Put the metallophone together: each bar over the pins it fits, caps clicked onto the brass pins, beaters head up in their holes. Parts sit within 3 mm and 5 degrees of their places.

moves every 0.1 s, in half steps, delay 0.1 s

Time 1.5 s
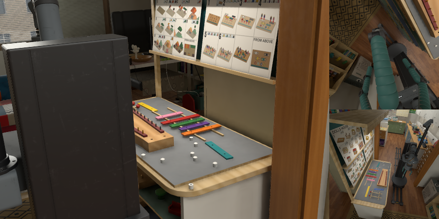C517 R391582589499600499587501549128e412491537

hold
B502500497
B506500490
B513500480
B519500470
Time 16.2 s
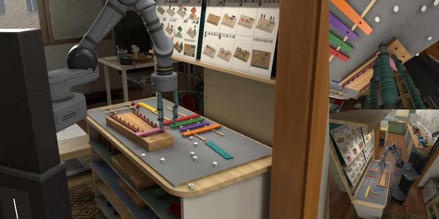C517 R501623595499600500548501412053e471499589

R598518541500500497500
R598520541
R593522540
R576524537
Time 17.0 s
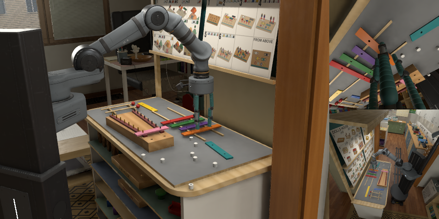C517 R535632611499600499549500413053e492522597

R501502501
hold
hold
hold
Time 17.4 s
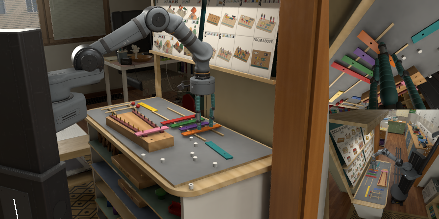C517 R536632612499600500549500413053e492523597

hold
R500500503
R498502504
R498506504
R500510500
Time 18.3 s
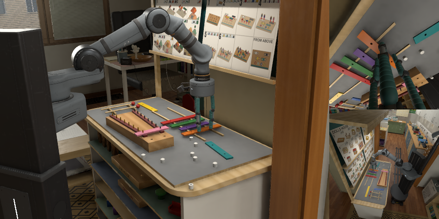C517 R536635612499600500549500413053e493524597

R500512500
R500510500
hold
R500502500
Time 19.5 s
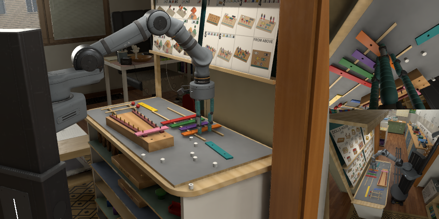C517 R536637612500600500549500413042e493526598

hold
R500500500500500500490
hold
hold
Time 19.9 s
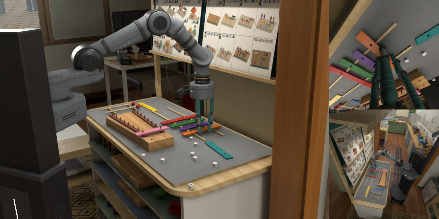C517 R536637612499600500549500413041e493526598

hold
hold
R500488500
R497476500
R487472504
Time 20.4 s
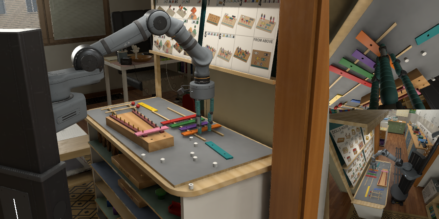C517 R536636613500600500549500413041e493524597

R475474509
R451470517
R426464526
R412464531
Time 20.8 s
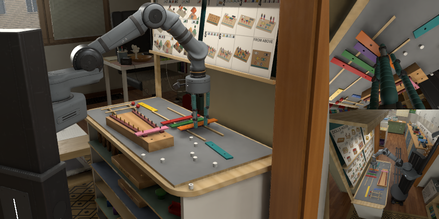C517 R530630614500600501549501413041e488518599

R409470533
R410478532
R410482532
R407486535
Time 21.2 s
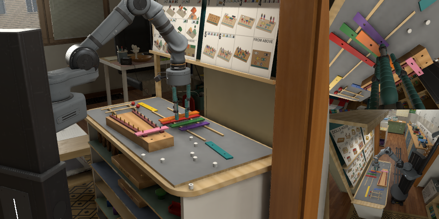C517 R510624621500600500549500413041e474507604

R407488535
R410492535
R410496535
R407498535
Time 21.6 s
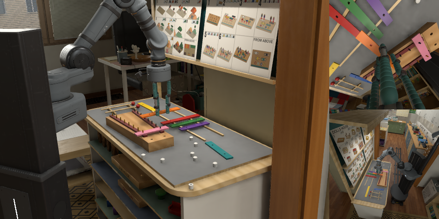C517 R488621630500600500549500413041e456499611

R406500536
R407502535
R410502532
R424502526
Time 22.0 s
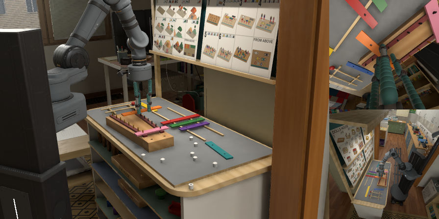C517 R467621637500600500549500413041e442497617

R441500521
R461500513
R480500507501500501500
R491500502
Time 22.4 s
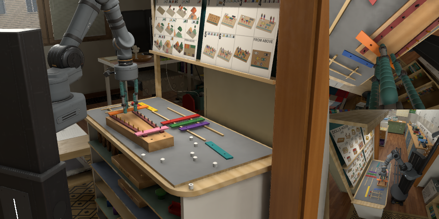C517 R455621641500600500549500413041e436496620

hold
hold
hold
hold
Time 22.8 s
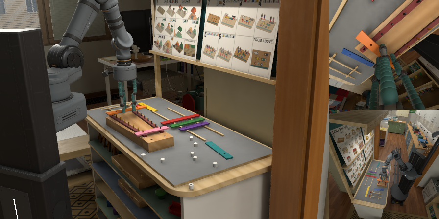C517 R455621641499600500549500413041e436496620

R501500499
R500502497
R499504496
R500506497
R499508499
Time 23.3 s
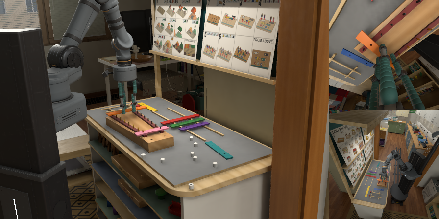C517 R455622641499600500549500413041e437496620

R500510500
R500510500
R500508500
R500508500
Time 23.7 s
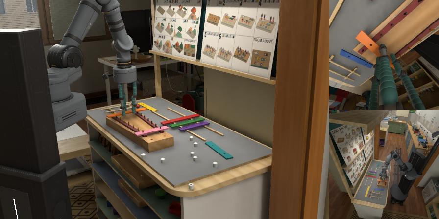C517 R455625641499600500549500413041e438498621

R500510500
R500510500
R500508500
R500506500
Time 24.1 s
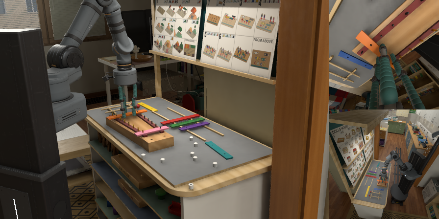C517 R455627641499600500549500413041e439499622

hold
hold
hold
R500500500500500500511
hold
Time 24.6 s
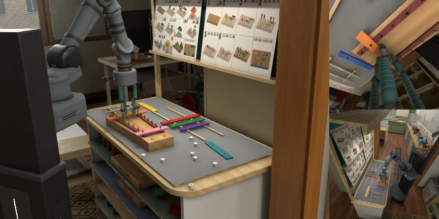C517 R455627641500600500549500413041e439499623

hold
hold
hold
hold
R500486500
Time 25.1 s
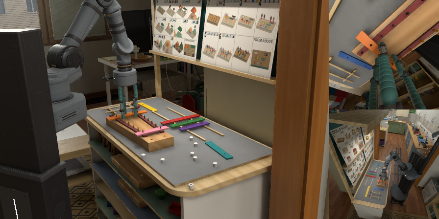C517 R455627641500600500549500413052e439500623

R499472501
R500472506500498500500
R501482516500496500500
R501490543500492500500
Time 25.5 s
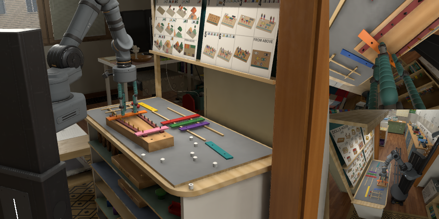C517 R455622642500600500550501413052e436497621

R499494571499490501500
R497502589499488501500
R496514595500488500500
R495530593501488499500
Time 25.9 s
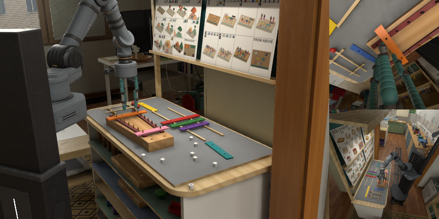C517 R454622658499600499556500417052e435502630

R494542586501488499500
R494546565
R495544545
R494532527
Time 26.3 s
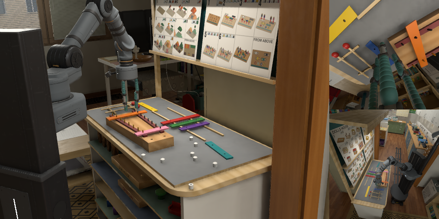C517 R453631674499600498562499421052e435514641

R496518514
R500506506
R501502501503498500500
hold
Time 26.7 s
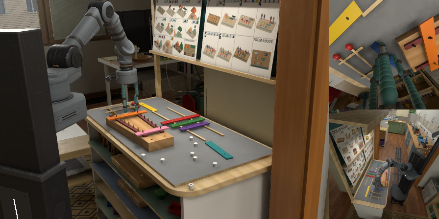C517 R452634677500600499562500421052e435516643

hold
hold
hold
R500504500
R500508500
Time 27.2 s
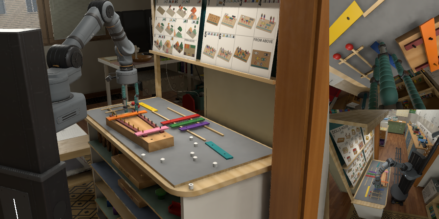C517 R452634677500600500562500422052e435516643

R500510500
R500510500
R500510500
R500512500
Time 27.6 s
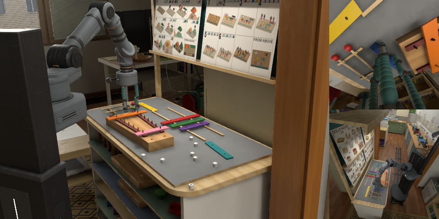C517 R452637677499600500562500422052e436518643

R500512500
R499510501
hold
R500502500
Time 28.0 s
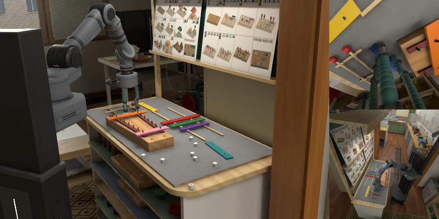C517 R452639677499600500562500422052e436519644

hold
hold
R500500500500502500481
hold
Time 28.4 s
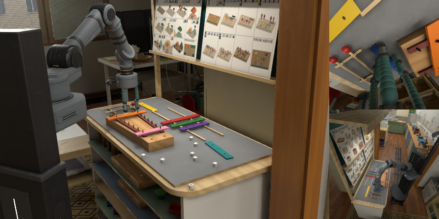C517 R452639677500600500562500421050e436519644

R500500500500500500500
hold
hold
hold
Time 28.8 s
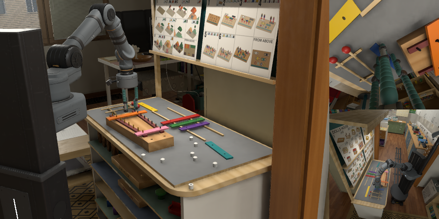C517 R452639677499600500562500421041e436519644

hold
hold
hold
hold
R500486500
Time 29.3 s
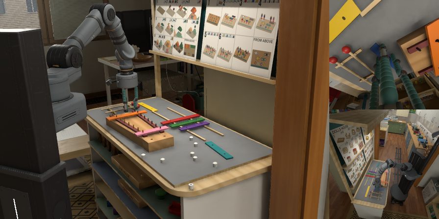C517 R452639677499600500562500421041e436519644

R501472499
R505464490
R510460481500502500500
R521452460500506500500
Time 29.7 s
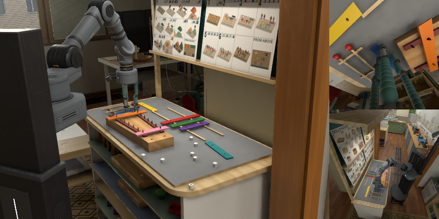C517 R453632675500600501561501421041e435513640

R532448439499508501500
R537454424499506501500
R538464417499506501500
R540476413497506500500
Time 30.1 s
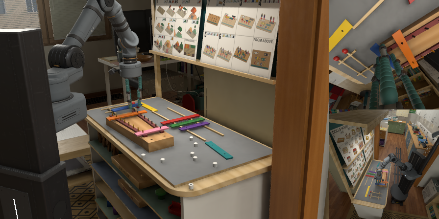C517 R461622660500600501557501418041e439502628

R537486410496506501500
R538494407497506500500
R536500408499506501500
R536504408499506501500
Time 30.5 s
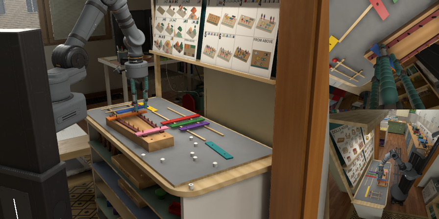C517 R469620640500600501553501416041e446497617

R536506408499506501500
R536504408497506500500
R533504411
R530502425499504499500
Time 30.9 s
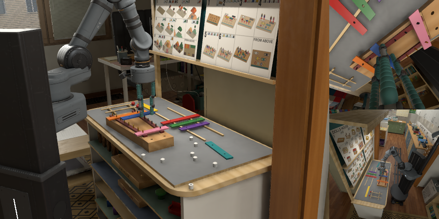C517 R477621619500600500550500414041e454495605

R523502442
R515500463499502501500
R508500479
R503500492
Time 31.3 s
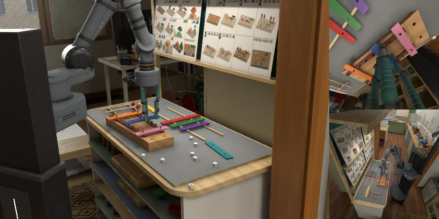C517 R481621610499600500549501413041e458494600

hold
hold
R500500500
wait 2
R500502500
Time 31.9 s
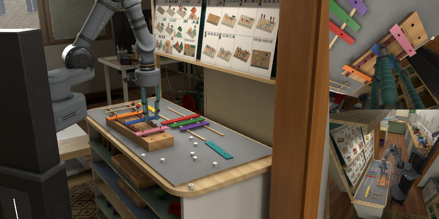C517 R481621610499600500549500413041e458495600

R500506500
R501508501
R500510500
R500510500
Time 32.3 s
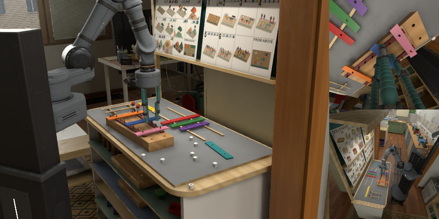C517 R481623610499600500549500413041e459496600

R500510500
R500510500
R500510500
R500510500
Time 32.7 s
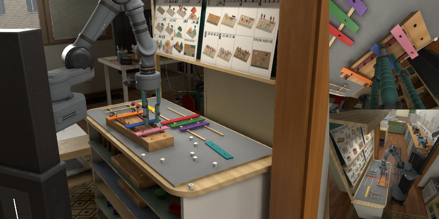C517 R481626610499600500549500413041e461497601

R500508500
R500506500
hold
R500500500
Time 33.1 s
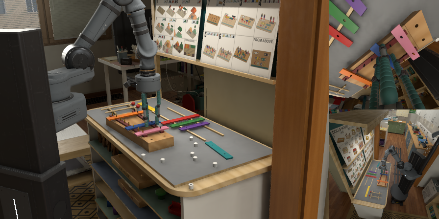C517 R481627610499600500549500413041e462498602

hold
hold
R500500500500500500511
hold
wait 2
